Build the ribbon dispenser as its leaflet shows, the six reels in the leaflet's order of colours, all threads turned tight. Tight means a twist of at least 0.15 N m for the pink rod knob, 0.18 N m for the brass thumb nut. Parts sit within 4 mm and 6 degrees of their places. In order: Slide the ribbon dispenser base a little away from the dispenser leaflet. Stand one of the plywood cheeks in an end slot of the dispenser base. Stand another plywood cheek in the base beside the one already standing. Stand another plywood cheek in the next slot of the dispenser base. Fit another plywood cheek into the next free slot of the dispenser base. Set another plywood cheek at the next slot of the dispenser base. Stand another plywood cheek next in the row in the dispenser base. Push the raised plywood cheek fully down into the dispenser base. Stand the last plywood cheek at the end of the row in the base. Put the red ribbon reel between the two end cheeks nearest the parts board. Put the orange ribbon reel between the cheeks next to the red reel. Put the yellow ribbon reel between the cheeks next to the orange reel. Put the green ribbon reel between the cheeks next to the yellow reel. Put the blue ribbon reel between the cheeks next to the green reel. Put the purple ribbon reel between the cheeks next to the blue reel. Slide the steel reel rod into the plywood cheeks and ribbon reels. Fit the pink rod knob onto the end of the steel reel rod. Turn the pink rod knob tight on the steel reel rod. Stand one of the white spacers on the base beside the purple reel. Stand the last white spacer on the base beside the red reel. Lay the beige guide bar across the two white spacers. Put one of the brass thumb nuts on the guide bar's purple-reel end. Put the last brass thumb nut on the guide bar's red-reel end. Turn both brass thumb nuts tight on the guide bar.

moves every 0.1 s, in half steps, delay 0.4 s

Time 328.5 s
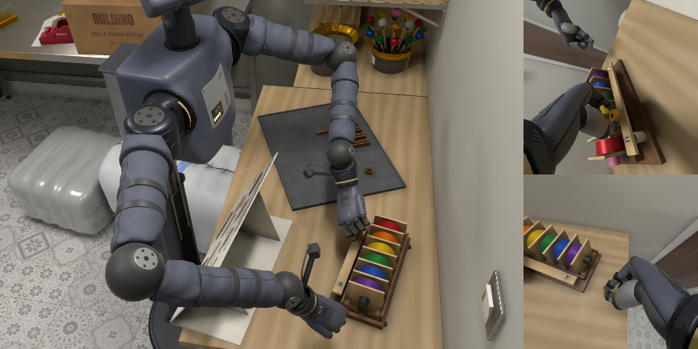C544 R532762408497588548589524461000t513538623i519549625m507544568r490541561l479540555e447671373 L559768470542590489525500597010t515472624i515437625m507455563r490457556l478459551e554695572

L500504500
hold
Lt501487497i503514496
Lt501485496i503515495
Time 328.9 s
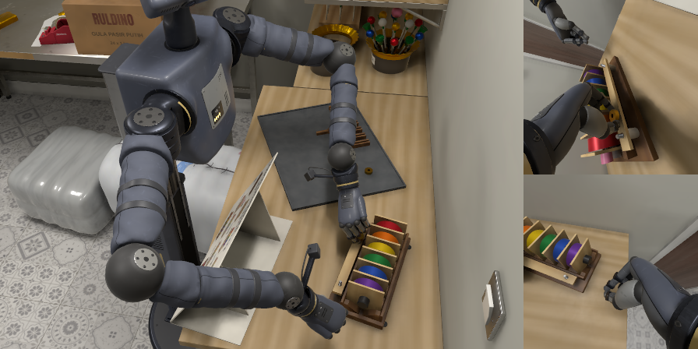C544 R532762408497588548589524461000t513538623i519549625m507544568r490541561l479540555e447671373 L560772471542590489525500597010t515472624i515437625m507455563r490457556l478459551e553697573

hold
Li502515495
R500500500 L499500502
L499490502
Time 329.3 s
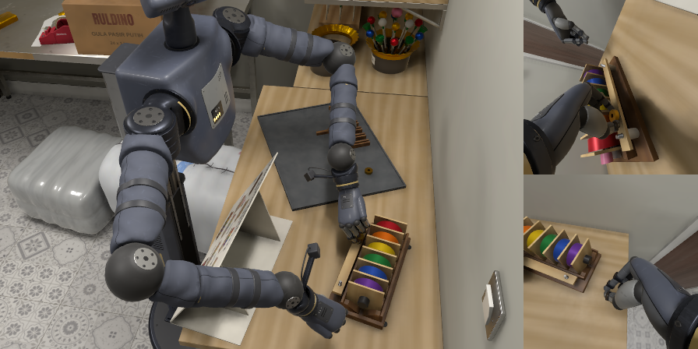C544 R532762408497588548589524461000t513538623i519549625m507544568r490541561l479540555e447671373 L560772471543590489525500597011t515472624i515437625m507455563r490457556l478459551e553697573

L500472500t501487496i502513496
L497446493
L491428484e517454490
Ri500501500 L481430460t501487497
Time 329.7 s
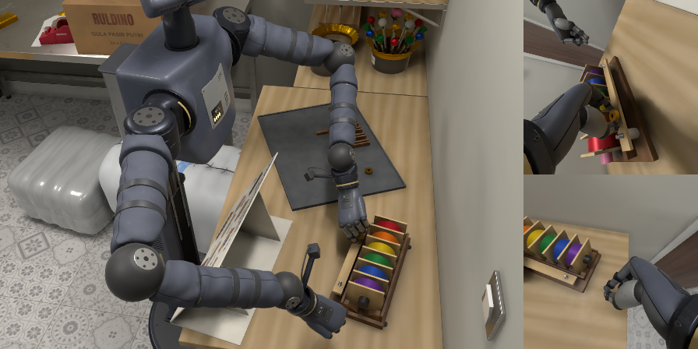C544 R532762408497588548589524461000t513538623i519549625m507544568r490541561l479540555e447671373 L560772472542590489525500597011t515472624i515438625m507455563r490457556l478459551e553697573

L469444435
L459472411500500500500
L455496399498500499500
Ri500502500 L451512394e482528395
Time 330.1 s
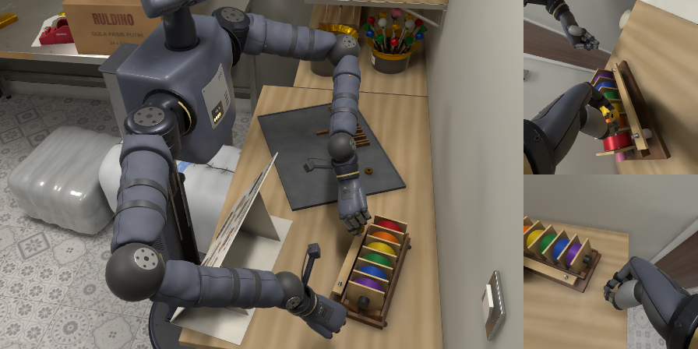C544 R532762408497588548589524461000t513538623i519549625m507544568r490541561l479540555e447671373 L559760469543590489525500597011t515472624i515437625m507455563r490457556l478459551e555691573

Ri500502500 L454520401t501484496i502515495e474528400
Ri500502500 L464532425e471532422
Ri500502500 L477544453498500499500e472536452
Ri500502500 L489546478t501485496e480532476
